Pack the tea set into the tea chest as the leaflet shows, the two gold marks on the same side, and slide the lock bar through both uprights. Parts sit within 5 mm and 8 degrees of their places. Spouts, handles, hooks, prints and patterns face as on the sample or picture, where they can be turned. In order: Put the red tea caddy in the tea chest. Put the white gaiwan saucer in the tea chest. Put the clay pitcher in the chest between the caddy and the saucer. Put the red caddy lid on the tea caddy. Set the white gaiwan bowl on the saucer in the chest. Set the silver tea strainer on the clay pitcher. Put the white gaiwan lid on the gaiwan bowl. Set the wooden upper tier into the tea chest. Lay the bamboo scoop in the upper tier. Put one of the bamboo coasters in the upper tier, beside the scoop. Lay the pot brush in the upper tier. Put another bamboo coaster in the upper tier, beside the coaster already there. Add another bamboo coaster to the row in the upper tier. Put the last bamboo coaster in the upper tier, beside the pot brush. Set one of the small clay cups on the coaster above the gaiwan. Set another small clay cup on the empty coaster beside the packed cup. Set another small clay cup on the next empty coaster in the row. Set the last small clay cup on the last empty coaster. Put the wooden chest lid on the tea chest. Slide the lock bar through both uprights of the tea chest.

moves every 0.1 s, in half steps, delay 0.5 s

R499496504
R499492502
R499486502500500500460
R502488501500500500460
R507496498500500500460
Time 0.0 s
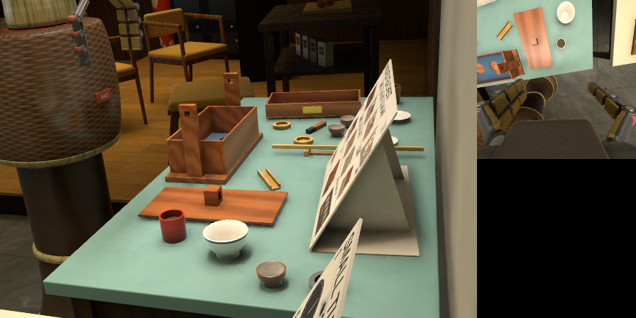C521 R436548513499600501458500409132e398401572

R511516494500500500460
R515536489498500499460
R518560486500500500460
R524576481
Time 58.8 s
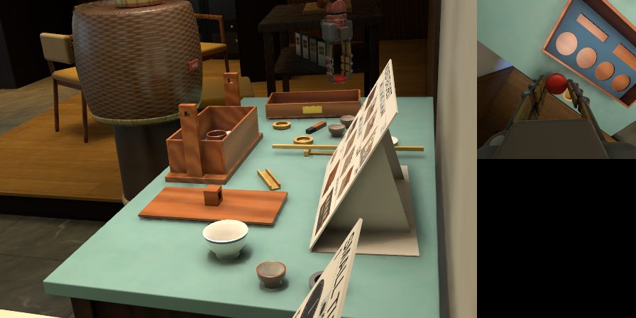C521 R576611717500600500409500459047e516456708

R436462420499512502500
R431472411499514502500
R428480408499514502500
R428490408499514502500
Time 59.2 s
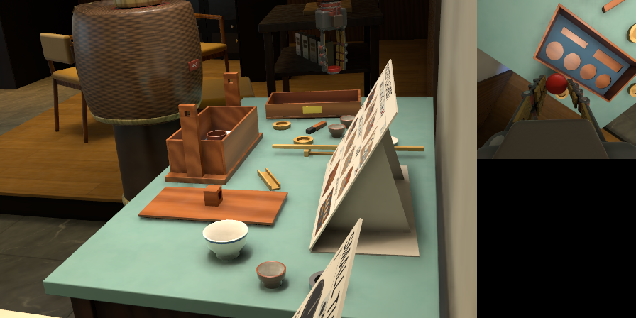C521 R570601709501600500407501463047e511445703

R428494408497514501500
R428498408497514501500
R428500408498514499500
R426502407500514500500
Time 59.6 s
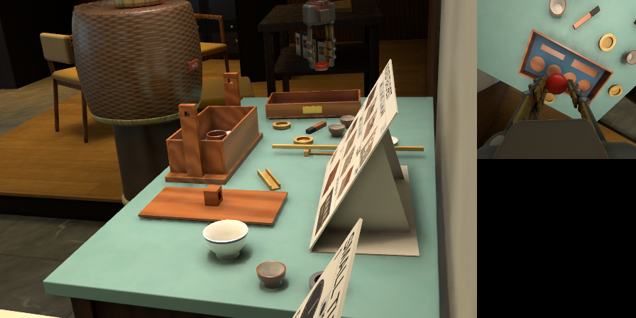C521 R557594692500600500404501471047e504435694

R426502407499514502500
R428500408497514501500
R428500408497514501500
R426500407497514501500
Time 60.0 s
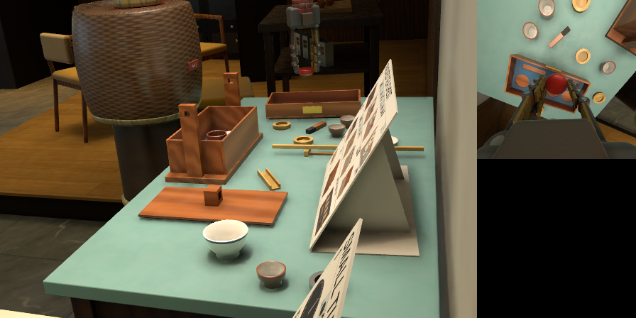C521 R543594674500600500402500481047e499430683

R427500406499514502500
R426502407499514502500
R429502406498514499500
R426502407498514499500
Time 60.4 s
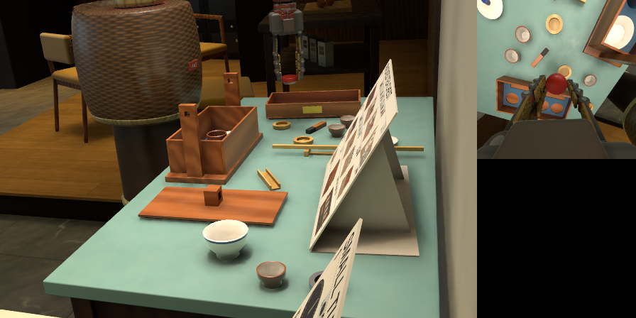C521 R528595656500600500400500491047e492428670

R426500407497514501500
R426500407497514501500
R429500406497514501500
R429502406499514502500
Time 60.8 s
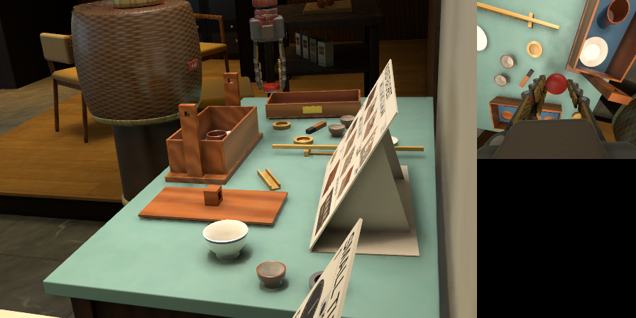C521 R514595637500600501400500501047e485427656

R429500406499512502500
R426500407497512501500
R427500410497514501500
R430500413497514501500
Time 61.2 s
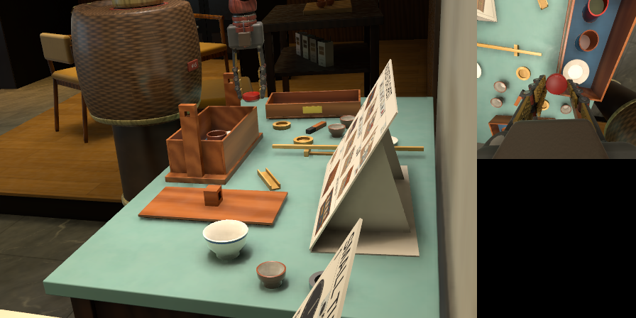C521 R499596619501600500401501511047e475427643

R435500417499514502500
R446500430499510502500
R458498443497508501500
R471498463497506501500
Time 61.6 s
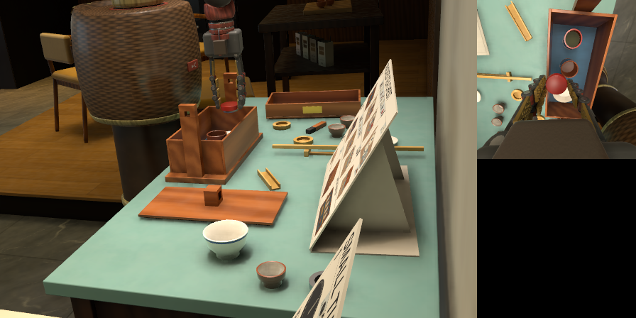C521 R485597600501600500402501520047e465429631

R483498478
R492496493
R496496499
hold
